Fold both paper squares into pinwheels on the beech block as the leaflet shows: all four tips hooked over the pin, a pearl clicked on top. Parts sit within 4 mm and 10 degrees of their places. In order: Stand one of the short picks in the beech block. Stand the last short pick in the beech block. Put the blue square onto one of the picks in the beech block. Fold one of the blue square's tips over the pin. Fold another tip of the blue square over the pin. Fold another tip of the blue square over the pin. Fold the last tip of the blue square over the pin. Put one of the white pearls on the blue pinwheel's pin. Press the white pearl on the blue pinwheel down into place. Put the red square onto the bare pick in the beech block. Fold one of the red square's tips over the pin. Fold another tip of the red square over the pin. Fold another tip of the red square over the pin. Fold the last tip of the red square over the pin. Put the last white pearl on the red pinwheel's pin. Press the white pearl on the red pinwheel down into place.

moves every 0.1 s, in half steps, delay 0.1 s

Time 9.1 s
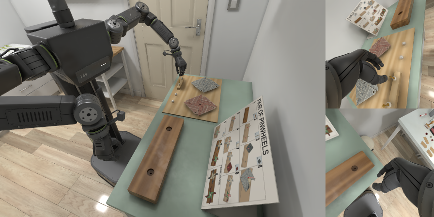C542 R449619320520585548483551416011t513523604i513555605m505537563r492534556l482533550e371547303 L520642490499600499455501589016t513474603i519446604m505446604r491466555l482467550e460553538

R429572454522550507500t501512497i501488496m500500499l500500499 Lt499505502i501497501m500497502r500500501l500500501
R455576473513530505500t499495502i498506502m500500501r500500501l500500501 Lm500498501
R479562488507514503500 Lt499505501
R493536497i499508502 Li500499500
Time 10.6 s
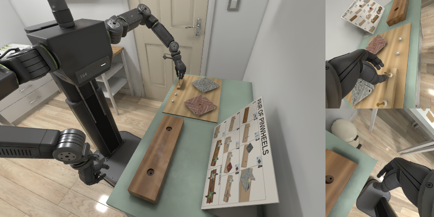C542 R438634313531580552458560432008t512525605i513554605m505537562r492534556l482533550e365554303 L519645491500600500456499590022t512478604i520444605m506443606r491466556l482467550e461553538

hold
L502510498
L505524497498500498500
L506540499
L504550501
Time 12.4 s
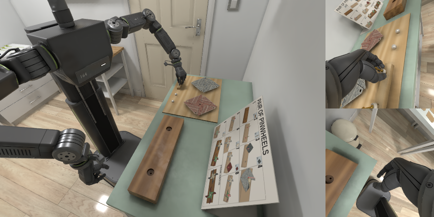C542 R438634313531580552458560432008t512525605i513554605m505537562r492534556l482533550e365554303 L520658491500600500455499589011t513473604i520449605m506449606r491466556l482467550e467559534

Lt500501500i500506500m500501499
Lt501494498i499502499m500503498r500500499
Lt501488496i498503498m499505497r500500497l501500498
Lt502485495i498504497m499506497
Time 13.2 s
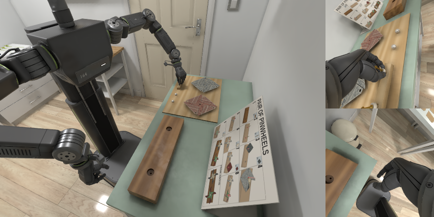C542 R438634313531580552458560432008t512525605i513554605m505537562r492534556l482533550e365554303 L520658491500600501455499589005t513470604i520450605m505453605r491466553l482467547e467559534

Lr500500498l500500498
Lt501490496r500500498
Lt501489496r500500498l500499498
L498496498i498507497r500499498
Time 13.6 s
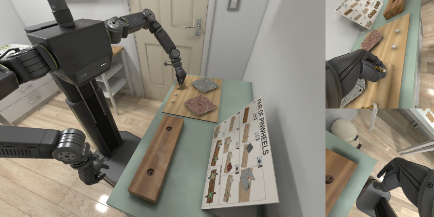C542 R438634313531580552458560432008t512525605i513554605m505537562r492534556l482533550e365554303 L520658491500600501455499589005t513470604i520451605m505454605r492467550l482467545e467559534

L498488500m500505498r500499498
L498476500t501489496i498508497l500499499
L498466500r500499499
L498460500
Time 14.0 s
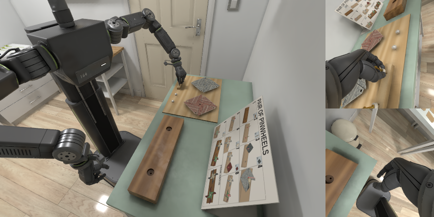C542 R438634313531580552458560432008t512525605i513554605m505537562r492534556l482533550e365554303 L520656491500600501455499590005t512470604i520451605m505454605r492466548l482466543e467559535

L498458498t501488496r500499499
L497456497
L491454479t501487496r500499499
L484454456i499509497
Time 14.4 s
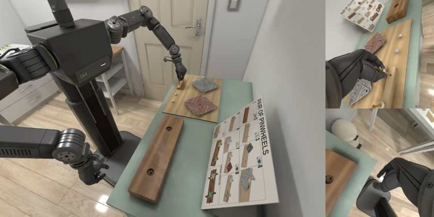C542 R438634313531580552458560432008t512525605i513554605m505537562r492534556l482533550e365554303 L520648490500600501455499589005t512470604i520451605m505454605r492465547l482465543e462554537

L475458424498502500500
L467464395498504498500
L460476374496506499500
L456486364496506499500
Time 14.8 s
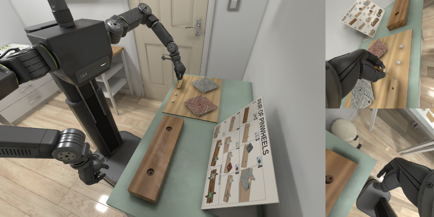C542 R438634313531580552458560432008t512525605i513554605m505537562r492534556l482533550e365554303 L516641476500600500457500590004t512469604i521451605m505454605r492464547l482465543e465552536

L455492360494506499500
L457494358493506497500
L457496358493506497500
L457496358495506497500
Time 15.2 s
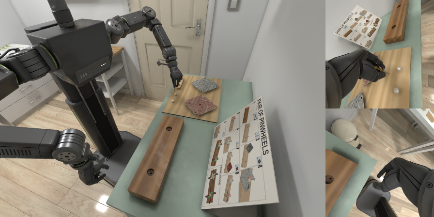C542 R438634313531580552458560432008t512525605i513554605m505537562r492534556l482533550e365554303 L508640450500600497461503592004t512469604i521451605m505454605r492464547l482465543e473561530

L455496360495506497500
L455494360495508497500
L455494360493508497500e558582411
L457494360
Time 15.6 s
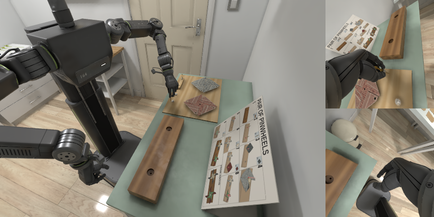C542 R438634313531580552458560432008t512525605i513554605m505537562r492534556l482533550e365554303 L500639425502600495465505594004t512469604i521451605m505454605r492464547l482465543e484577518

L455496360496506499500
L455496360496508499500
L455496362493508497500
L455496362493508497500
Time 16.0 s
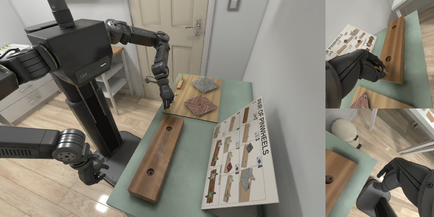C542 R438634313531580552458560432008t512525605i513554605m505537562r492534556l482533550e365554303 L493639402502600493469507595004t512469604i521451605m505454605r492464547l482465543e490587502

L455496362495506497500e515548362
L455496360495508497500
L455496360495508497500
L455496362494508499500
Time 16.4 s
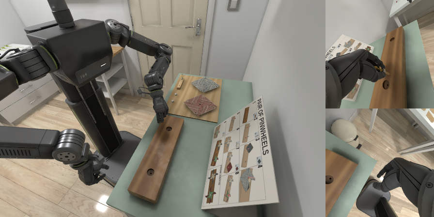C542 R438634313531580552458560432008t512525605i513554605m505537562r492534556l482533550e364554303 L485638373503599490474511596004t512469604i521451605m505454605r492464547l482465543e493598471

L455496362494506499500
L456498364494506499500i497510496
L458498364495508497500e463496367
L461502369495508497500e458488374
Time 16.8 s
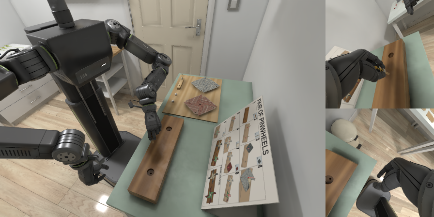C542 R438634313531580552458560432008t512525605i513554605m505537562r492534556l482533550e364554303 L477638347502599487478513597005t512470604i520451605m505454605r492464547l482465543e488601446

L480516390
L498534416496502499500
L513542448
L518540471
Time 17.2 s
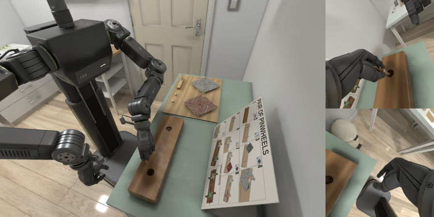C542 R437635313531580552458560432008t512525605i513554605m505537562r492534556l482533550e364554303 L473640329503599486481515597005t512470604i520451605m505454605r492464547l482465543e482599432

L516526488
hold
hold
hold
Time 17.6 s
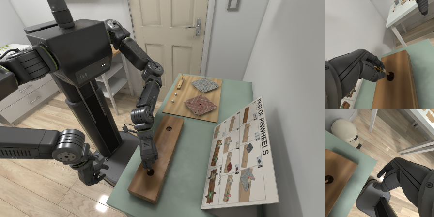C542 R438634313531580552458560432008t512525605i513554605m505537562r492534556l482533550e364554303 L475646325503599485481515597005t512470604i520451605m505454605r492464547l482465543e479600429

L501500504
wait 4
L501498506
hold
hold
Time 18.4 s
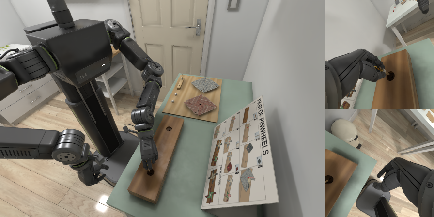C542 R438634313531580552458560432008t512525605i513554605m505537562r492534556l482533550e364554303 L476646325503599485481516597005t512470604i520451605m505454605r492464547l482465543e479600429

hold
hold
L502510508492502500500
L505522513484502500500
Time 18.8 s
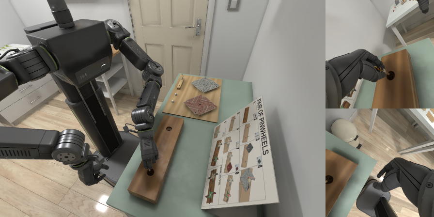C542 R438634313531580552458560432008t512525605i513554605m505537562r492534556l482533550e364554303 L476646325503599484481516597005t512470604i520451605m505454605r492464547l482465543e479600429

L505528513482502500500
L502526510485500499500
L498522502491500498500
L497516497
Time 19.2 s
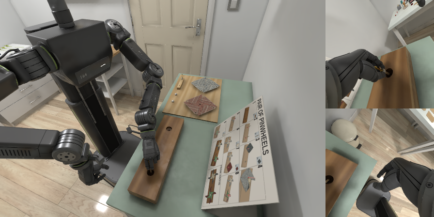C542 R438634313531580552458560432008t512525605i513554605m505537562r492534556l482533550e364554303 L477651326504597475482526595005t512470604i520451605m505454605r492464547l482465543e478605434

L496508499
L499502504
L500500508
L500500508
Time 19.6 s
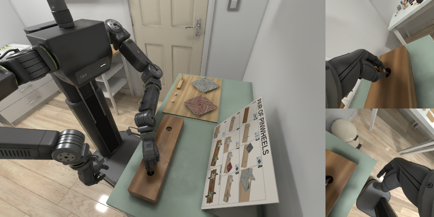C542 R438634313531580552458560432008t512525605i513554605m505537562r492534556l482533550e364554303 L476653326504596474482526595005t512470604i520451605m505454605r492464547l482465543e477606434

L498500509
Lt501487495m501504498
L498500502509500502500
L501500496515500503500
